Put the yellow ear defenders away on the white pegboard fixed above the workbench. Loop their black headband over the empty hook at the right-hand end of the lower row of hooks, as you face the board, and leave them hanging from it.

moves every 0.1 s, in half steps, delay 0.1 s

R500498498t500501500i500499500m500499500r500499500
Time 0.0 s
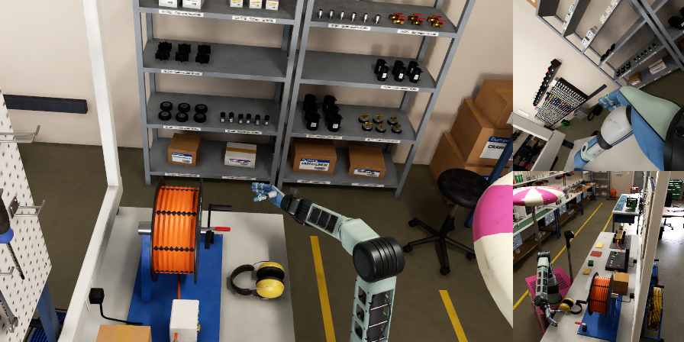C539 R527788572400502495496516599080t513490603i518589604m503590605r489590602l476588586e609742459

R500496492499500496500t500509501i500491501m500491500r500491500l500493504
R502496484498498491500t500512501i500487501m500488500r500488500l500491504
R503494472496496484500t500507501i500494501m500488500r500489500l501491504
R503496462492494475500t500505500i500495500m500495500r500495500l500498501
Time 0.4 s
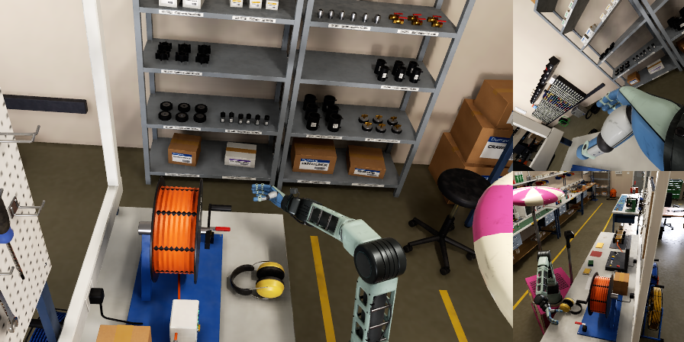C539 R528788570400507494496518598067t513499604i518578605m503580605r489580602l476580590e610742458

R505492454491492469500t500505500i500498500m500499500r500497500l500498501
R506492452492492467500t501520500i500490500m500497500
R505492448492494467500t500505500i500499500m500498500
R507494446490494465500t500496500m500499500
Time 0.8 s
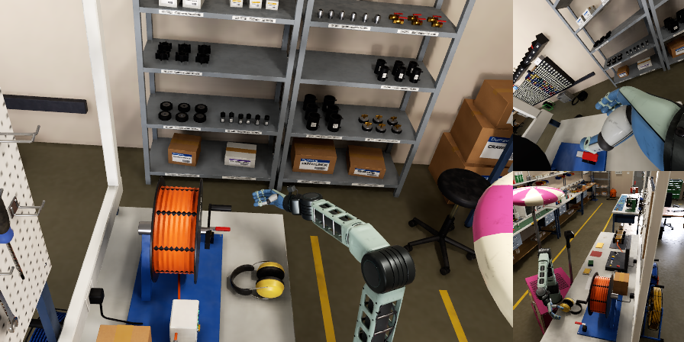C539 R528788560405529488496526597049t513511605i518572606m503575605r490576602l477577591e613740449

R511498441493492463500
R517502434497494464500
R525508426501496463500
R534514416505496464500
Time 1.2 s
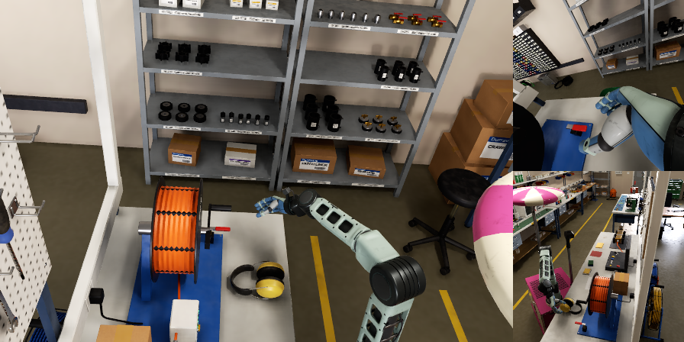C539 R532789547416552483500531595058t513504605i518575606m503575605r490575602l477577591e617739439

R541520409512498468500
R550526407517500473500
R554530408522502477500
R553532410524502479500
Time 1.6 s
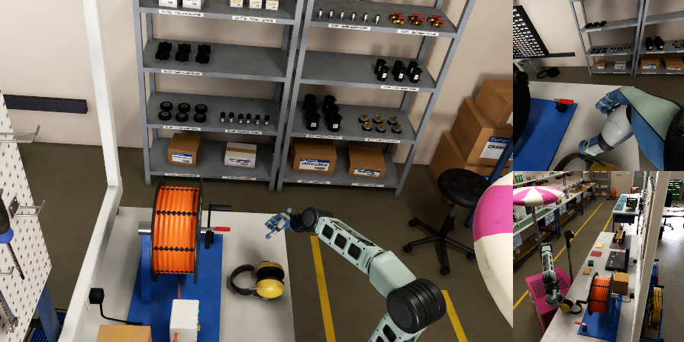C539 R541795528430571489505521598058t513504605i518575606m503575605r490575602l477577591e625740421

R552532416523500483500
R551530422522500485500
R541524436519502488500
R528518453513502491500
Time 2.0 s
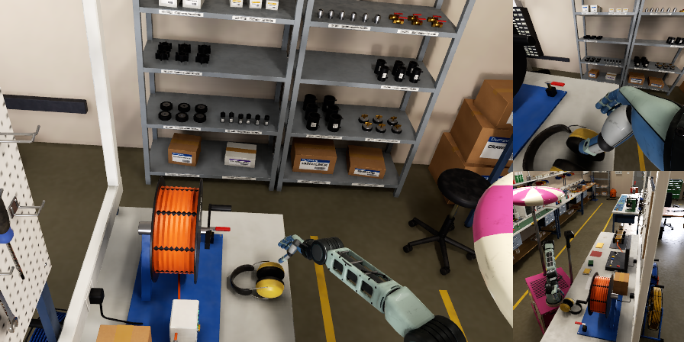C539 R553803511439579503508502600058t513504605i518575606m503575605r490575602l477577591e632745397

R518510471508500494500
hold
hold
hold
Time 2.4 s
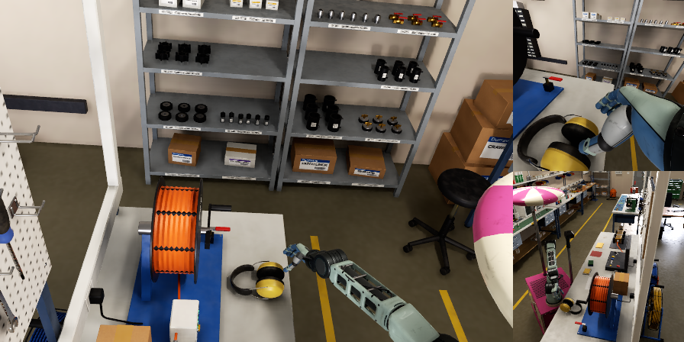C539 R556805506442581507508497600058t513504605i518575606m503575605r490575602l477577591e633749387

hold
hold
R500496498
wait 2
R500500500
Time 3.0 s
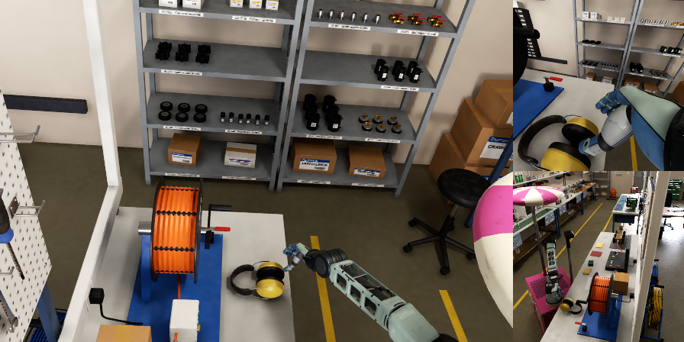C539 R556804506442581507508497600058t513504605i518575606m503575605r490575602l477577591e633749387

R496510509500502500500
R489520520502504500500
R481532528504504499500
R478540530
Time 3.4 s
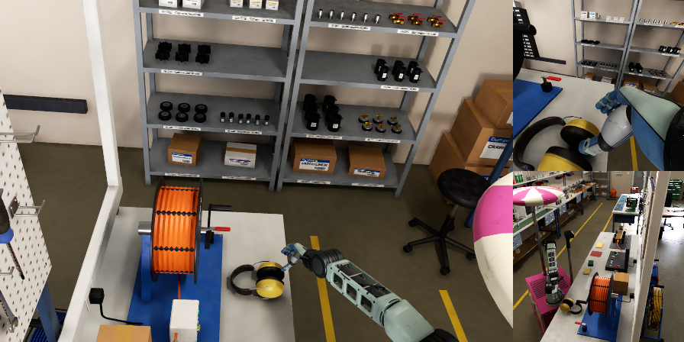C539 R553809510443581510510496599058t513504605i518575606m503575605r490575602l477577591e629747391

R480542524502502500500
R480542514502502500500
R483540504
R485536500
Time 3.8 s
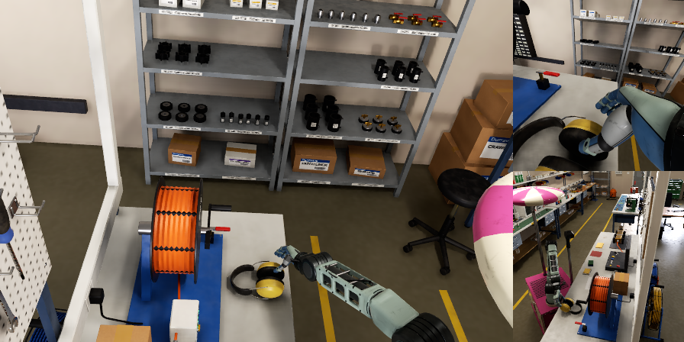C539 R549818514443581511511494599058t513504605i518575606m503575605r490575602l477577591e623744399

R486536499
R486536499
R487532501
R488528499
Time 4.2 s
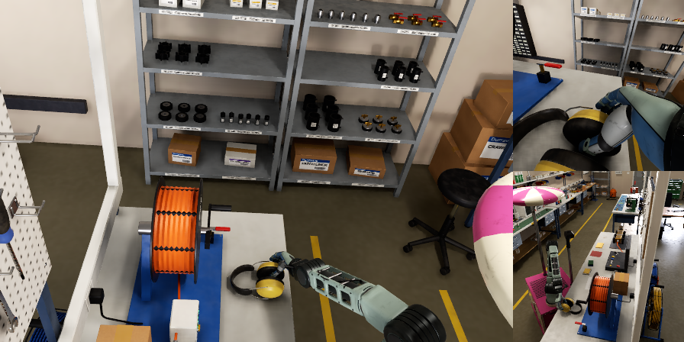C539 R545826514443581511511494599058t513504605i518575606m503575605r490575602l477577591e619743403

R492516498
hold
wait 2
Rt500503500i500496500m500495500r500495500l500493501
hold
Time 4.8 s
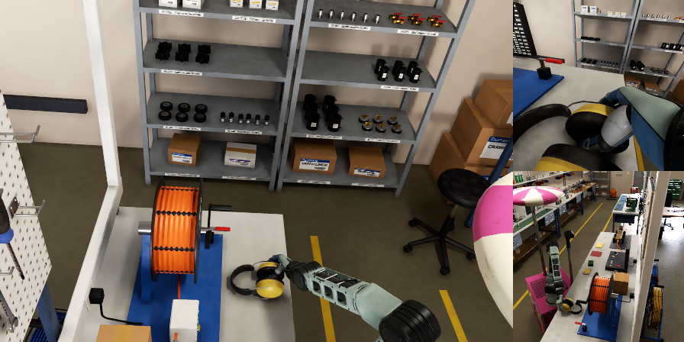C539 R544829514443581511511494599058t513504605i518575606m503575605r490575602l477577591e617742405

Ri500496500m500495500r500495500l500494500
Rt500503500i500496500m500495500r500495500l500496500
Ri500496500m500495500r500495500l500495500
Rt500503500i500496500m500501500r500495500l500495500
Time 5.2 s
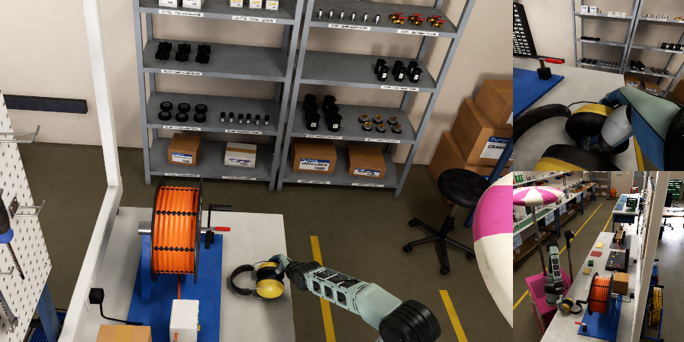C539 R544829514443581511511494599050t513507605i518570606m503569605r490569602l477569592e617742405

Rt500498500i500495500r500501500l500495500
Rt500505500i500497500m500497500r500499500l500499500
Rt501520498i500491499m500493499r500497499
Rt502534493i500485497m500489498r500496499
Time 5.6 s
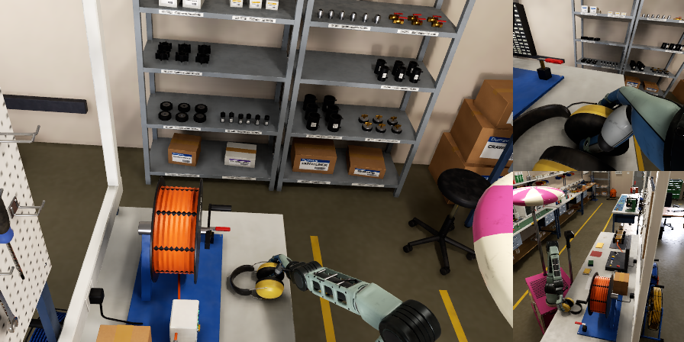C539 R544829514443581511511494599049t513506605i518567606m503569605r489568602l477563592e617742405

Rt502536491i499482496m500490497r500495499
Rt502537490i499480495m500487497l500498500
Ri500479495l500497500
Rt502537489i500479495m501487497
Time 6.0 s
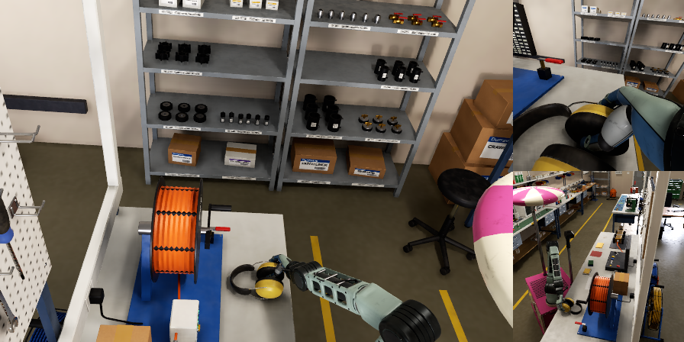C539 R544829514443581511511494599045t513509605i517566605m503567605r489567602l477564592e617742405

hold
R500490500500500502500
R496474499500498506500
R490452498501496513500r501495500l501498500
R486432499502494517500
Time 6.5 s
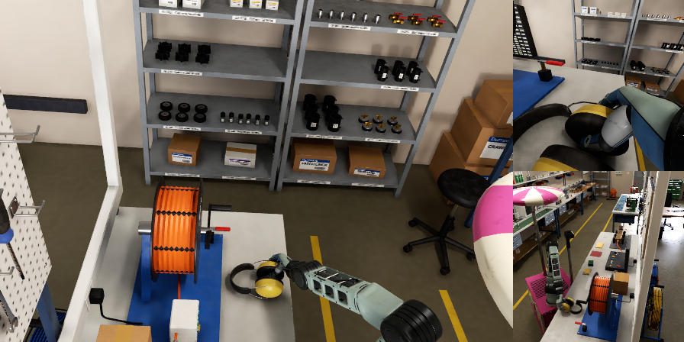C539 R544826514441580511511494599045t513509605i517566605m503566605r489567602l476562592e619742405

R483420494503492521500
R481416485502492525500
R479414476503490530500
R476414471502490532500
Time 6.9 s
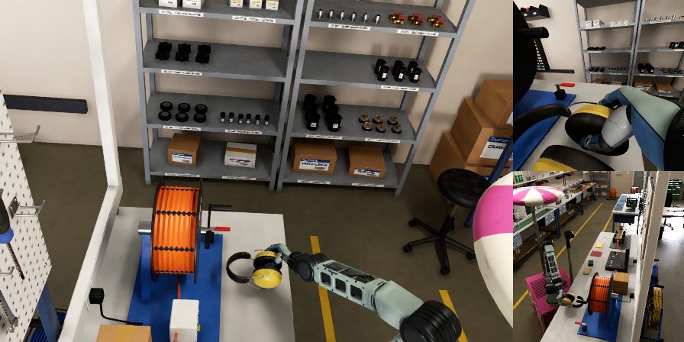C539 R540810512429570509506494600045t513508605i517566605m503566605r490566602l477561592e632743405

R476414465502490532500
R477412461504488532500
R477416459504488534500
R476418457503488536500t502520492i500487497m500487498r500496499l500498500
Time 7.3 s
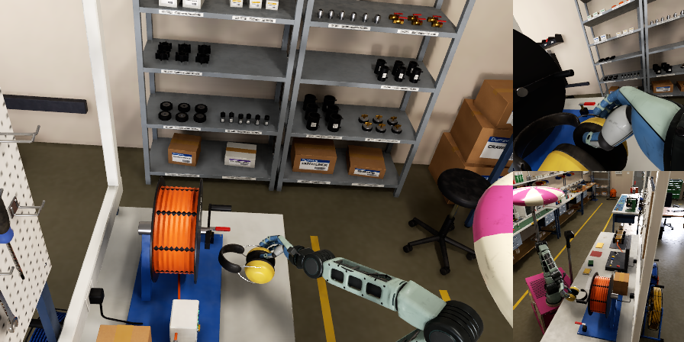C539 R534791505414551504500492600012t514530601i517552603m504558604r490564602l477561592e649745409

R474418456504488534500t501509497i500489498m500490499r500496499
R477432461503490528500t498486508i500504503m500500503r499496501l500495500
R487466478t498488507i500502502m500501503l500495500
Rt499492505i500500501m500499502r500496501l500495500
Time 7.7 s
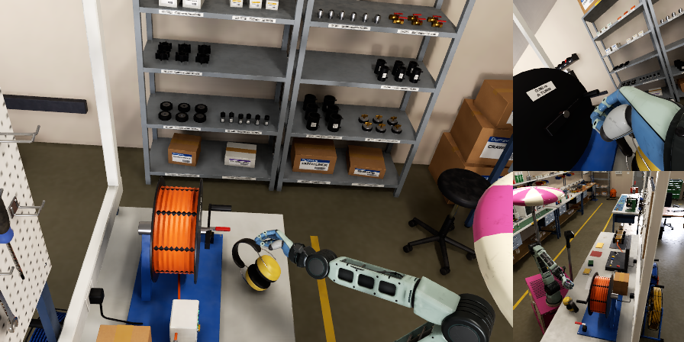C539 R528774496404529498494488599000t514540599i518548604m504547603r490559601l477558592e661748416

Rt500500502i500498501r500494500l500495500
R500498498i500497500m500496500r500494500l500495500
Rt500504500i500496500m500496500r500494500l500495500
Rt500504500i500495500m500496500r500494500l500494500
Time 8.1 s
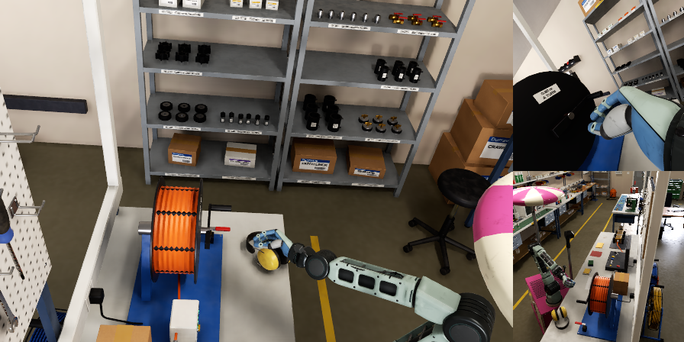C539 R527772496404528497494488599001t513533605i518547605m504546605r489552603l477550592e661748416

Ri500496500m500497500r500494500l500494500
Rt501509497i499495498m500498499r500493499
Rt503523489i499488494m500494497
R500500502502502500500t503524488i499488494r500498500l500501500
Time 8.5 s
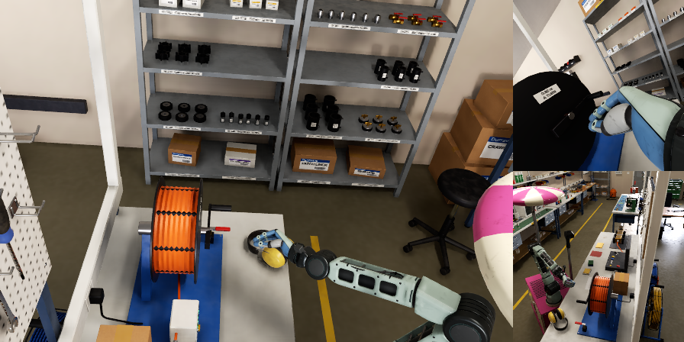C539 R527772496404528497494488599000t512536605i518544605m504543605r489545602l477544592e661748416

R499506514504506499500t502506496i500501499m500506500r499510502l498510502
R497514530509512498500t500478502i501519502m499524502r499524502l499520502
R494522550515518498500t501466502i501529501m499527501r500525500l501525500
R490528564519524497500t500466502i499524501m500524500r501522498l501519498
